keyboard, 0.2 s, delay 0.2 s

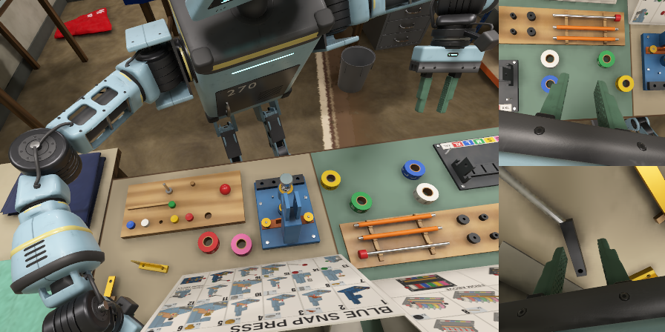R -321 674 16, -1 100 0, -86 -1 51, 40. L 357 457 418, -6 85 -52, -99 0 12, 34. Base. Camera 734, -8 84 53, 100 9 0

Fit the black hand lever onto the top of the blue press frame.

R> f1
